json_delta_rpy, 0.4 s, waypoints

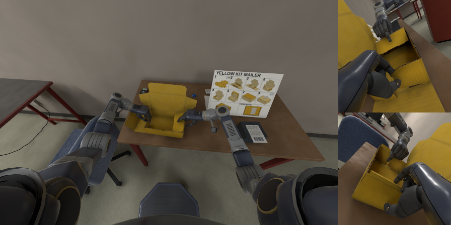R 496 -92 61, 6 45 -89, 22 86 46, 32, tips 15 15 124, 15 82 125, 6 43 74, -10 40 66, -21 39 59. L 527 136 42, -20 -36 -91, 2 93 -37, 0, tips 16 -41 122, 17 -53 124, 7 -45 63, -10 -44 55, -22 -42 51. Base. Head 0 52. Camera 106 0 665, 62 0 -78, 0 -100 0

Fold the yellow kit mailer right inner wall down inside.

{"right": {"position": {"x": 1.7, "y": 1.7, "z": -2.6}, "rotation": {"roll": -0.4, "pitch": 0.2, "yaw": 0.1}, "grip": 0.30, "thumb": {"thumb_x": 0.0, "thumb_y": 3.0, "thumb_z": 0.0}, "index": {"index_x": -0.1, "index_y": -4.9, "index_z": -0.1}, "middle": {"middle_x": 0.0, "middle_y": 0.0, "middle_z": 1.0}, "ring": {"ring_x": -0.1, "ring_y": -0.3, "ring_z": -0.4}, "little": {"little_x": 0.4, "little_y": 0.4, "little_z": -1.0}}, "left": {"position": {"x": -1.6, "y": -0.2, "z": -8.2}, "rotation": {"roll": 0.1, "pitch": 1.0, "yaw": 0.1}, "thumb": {"thumb_x": 5.0, "thumb_y": -27.0, "thumb_z": -14.0}, "index": {"index_x": 7.0, "index_y": 32.0, "index_z": -20.0}, "middle": {"middle_x": 0.0, "middle_y": 0.0, "middle_z": -0.2}, "ring": {"ring_x": -0.3, "ring_y": 0.2, "ring_z": 1.0}, "little": {"little_x": 0.8, "little_y": 0.8, "little_z": 1.8}}, "base": {"forward": 0.0, "left": -0.1, "turn_left": 0.0}}
